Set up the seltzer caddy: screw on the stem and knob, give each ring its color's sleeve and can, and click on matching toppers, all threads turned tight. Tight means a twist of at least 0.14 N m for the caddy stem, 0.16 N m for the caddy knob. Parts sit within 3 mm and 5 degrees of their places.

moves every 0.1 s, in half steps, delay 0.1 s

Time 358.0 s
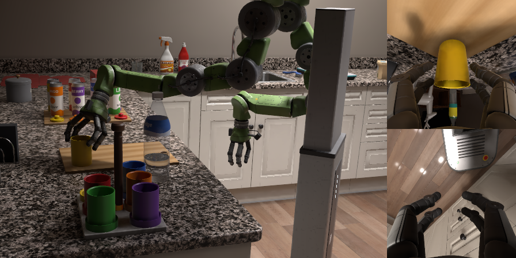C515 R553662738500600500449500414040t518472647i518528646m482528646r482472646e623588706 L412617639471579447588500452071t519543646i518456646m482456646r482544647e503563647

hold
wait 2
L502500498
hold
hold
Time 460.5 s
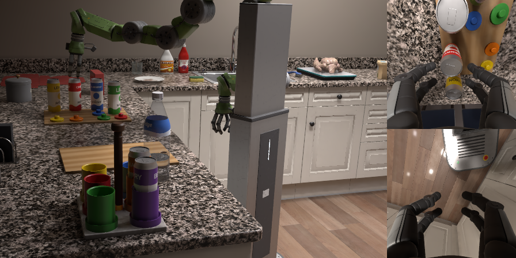C515 R544662860500600500423500436040t518472647i518528646m482528646r482472646e599587807 L364589824488599498520500402060t518538647i518462647m482462647r482538647e440537791

L504540501
L502542502500500500500
L502538500
L502526498
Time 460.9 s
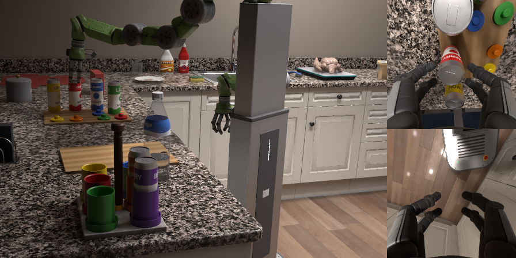C515 R544662860500600500423500436040t518472647i518528646m482528646r482472646e599587807 L364596824489599497520499402060t518538647i518462647m482462647r482538647e440540792

L504512497
hold
hold
Lt500494500i500506500m500506500r500494500
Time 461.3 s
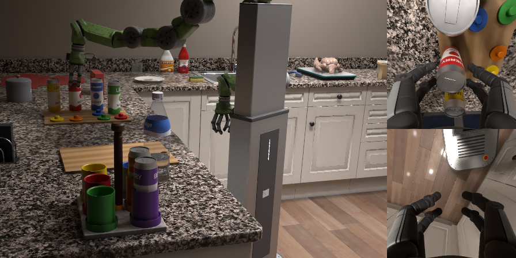C515 R544662860500600500423500436040t518472647i518528646m482528646r482472646e599587807 L364600824489599497520500402060t518538647i518462647m482462647r482538647e440542791

Lt500489500i500511500m500511500r500489500
Lt500488500i500512500m500512500r500488500
Lt500497499i500504499m500504499r500496499
Lt500493497i500511497m500512496r500487496
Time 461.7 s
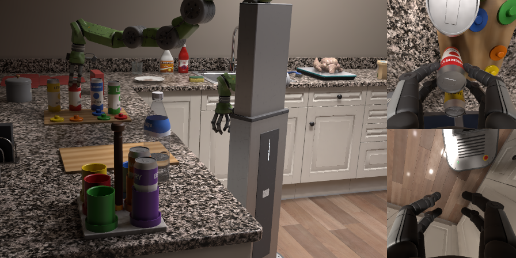C515 R544662860500600500423500436040t518472647i518528646m482528646r482472646e599587807 L364600824489599497520500402041t518528647i518471647m482469647r482531647e440542791

Lt500487496i500519494m500522493r500478493
Lt500486496i500522493m500524493r500475492
Lt500485496i500523492m500526492r500473491
Lt500484495i500526491m500529490r500470489
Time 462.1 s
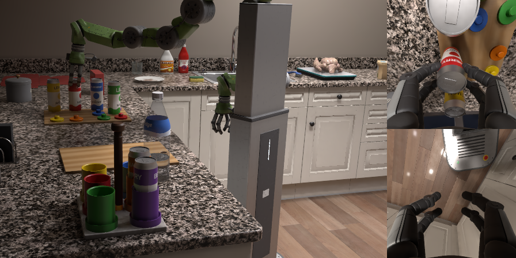C515 R544662860500600500423500436040t518472647i518528646m482528646r482472646e599587807 L364600824489599497520500402036t518526646i518474646m482471646r482529646e440542791

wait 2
Lt500487496i500521493m500524492r500473491
L504494499t499491497i500516495m500519494r500478493
L504478497500498500500
L502458490500492500500t499490497i500518495m500521494r500476493
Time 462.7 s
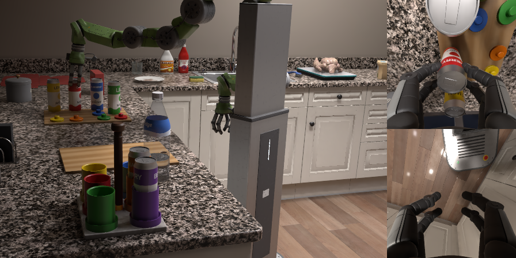C515 R544662860500600500423500436040t518472647i518528646m482528646r482472646e599587807 L364600824489599497520499402035t519525646i518474646m482472646r482530646e440542791

L499442470500482502500t500487496i500521493m500524492r500473491
L500440445500472502500t500485495i500524492m500527491r500470490
L501446427500464502500t499484495i500525491m500528490r500469489
L505454416498460500500
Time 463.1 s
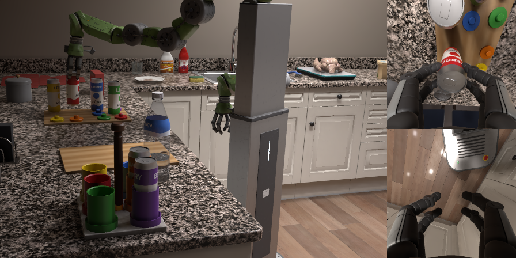C515 R544662860500600500423500436040t518472647i518528646m482528646r482472646e599587807 L363588814488599496538500408035t519525646i518474646m482472646r482530646e441538787

L510464411498458500500
L513470413498460502500
L517474414498460502500
L521476416498460500500
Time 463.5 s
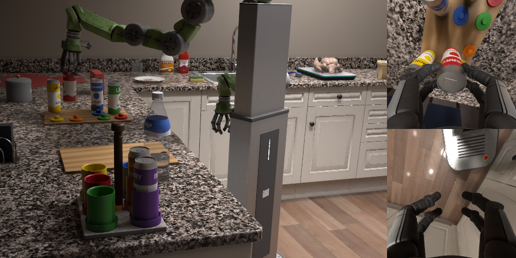C515 R544662860500600500423500436040t518472647i518528646m482528646r482472646e599587807 L365583798489599492561500420035t519525646i518474646m482472646r482529646e443538780

L525478415498460500500e515502465
L527480415500460498500
L529482416500458498500
L532484418500458498500
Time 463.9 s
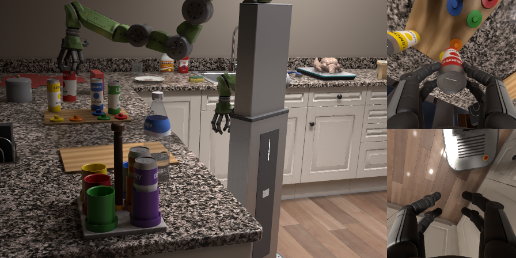C515 R544662860500600500423500436040t518472647i518528646m482528646r482472646e599588807 L369579780492599489581500442035t519525646i518474646m482472646r482529646e447538772

L532484420500460500500
L530482420502460500500
L530480422502460498500
L532478422502460498500
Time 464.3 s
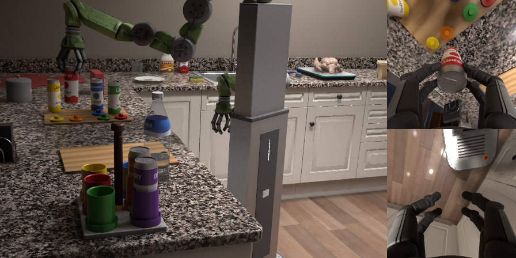C515 R544662860500600500423500436040t518472647i518528646m482528646r482472646e599588807 L375576763496599488595500468035t519525646i518474646m482472646r482529646e452536765

L531476424500462500500t499485495i501525491m501528490r501470489e513490470
L531478428500462500500e511496470
L528484443500468500500e510496476
L522490458500478500500e507498483
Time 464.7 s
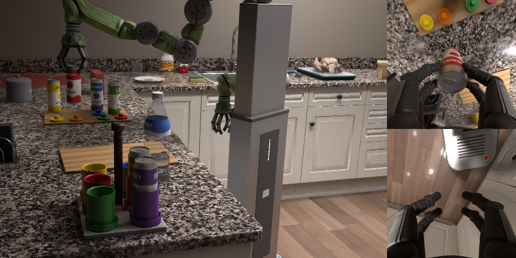C515 R544662860500600500423500436040t518472647i518528646m482528646r482472646e599588807 L381573747499599489600500496035t519525646i518474646m482472646r482530646e455534758

L513496478500488498500e502500490
Li501525491m501528490r501470489e497500496
Li501525491m501528490r501470489
Li501525491m501528490r501470489
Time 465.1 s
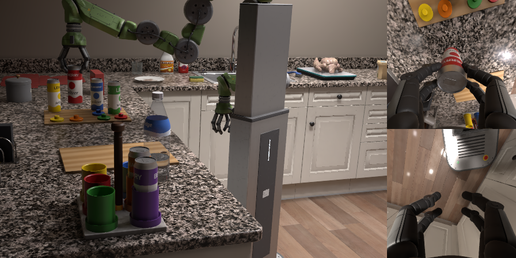C515 R544662860500600500423500436040t518472647i518528646m482528646r482472646e599588807 L383573743501599489600499504035t519525646i518474646m482472646r482530646e456534755

Li501525491m501528490r501470489
Li501525490m501528490r501470489
Li501525490m501528490r501470489 B498501500
Li501525491m501528490r501470489 B494503500
Li501525491m501528490r501470489 B486506499
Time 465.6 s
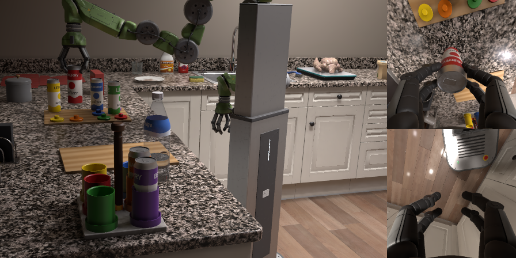C515 R544662860500600500423500436040t518472647i518528646m482528646r482472646e599588807 L383573743501599489600499503035t519525646i518474646m482472646r482530646e456534755

Li501525491m501528490r501470489 B478510499
Li502525491m501528490r501470489 B470513499
Li502525491m502528490r502470489 B464516499
Li502525491m502528490r502470489 B457519499
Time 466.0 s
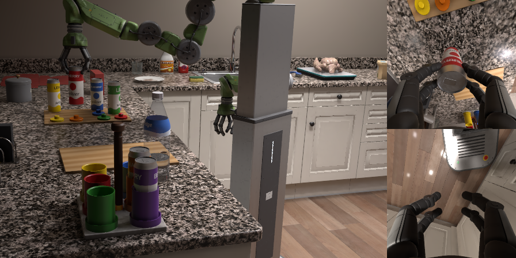C515 R547663852500600500423500436040t518472647i518528646m482528646r482472646e603588798 L386573736501599488600499503035t519525646i518474646m482472646r482530646e460534747

Li502525491m502528490r502470489 B451522499
Li502525491m502528490r502470489 B446524499
Li502525490m502528490r502470489 B443525498
Li502525490m502528490r502470489 B439527498
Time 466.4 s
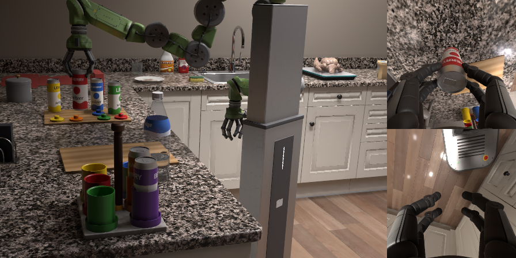C515 R556662831500600500423500437040t518472647i518528646m482528646r482472646e611588778 L395573715501599489600499503035t519525646i518474646m482472646r482530646e468534727

Li502525491m502528490r502470489 B436528498
Li502525491m502528490r502470489 B435529498
Li502525491m502528490r502470489 B433530498
Li502525490m502528490r502470489 B433530498
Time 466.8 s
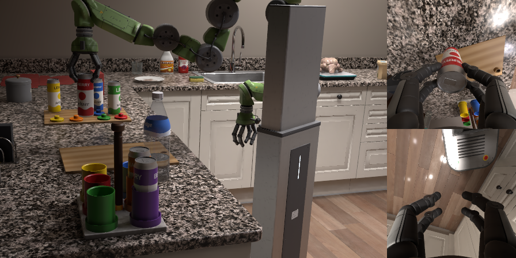C515 R569662801500600500422500437040t518472647i518528646m482528646r482472646e625588743 L407573686501599489600499502035t519525646i518474646m482472646r482530646e481534694

Li502525490m502528490r502470489 B434530498
Li502525491m502528490r502470489 B436529499
Li502525491m502528490r502470489 B438527499
Li502525491m502528490r502470489 B441526498
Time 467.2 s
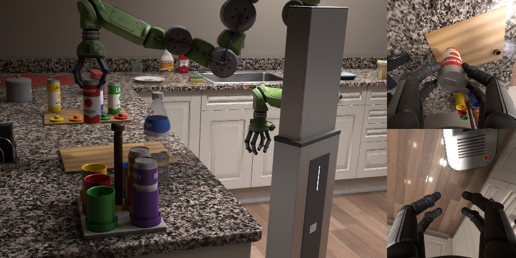C515 R581662773500600501422500438040t518472647i518528646m482528646r482472646e636588716 L418573658501599489600499502035t519525646i518474646m482472646r482530646e492534667

Li502525490m502528490r502470489 B446524498
Li502525490m502528490r502470489 B451522499
Li502525490m502528490r502470489 B456519499
Li502525491m502528490r502470489 B462517499
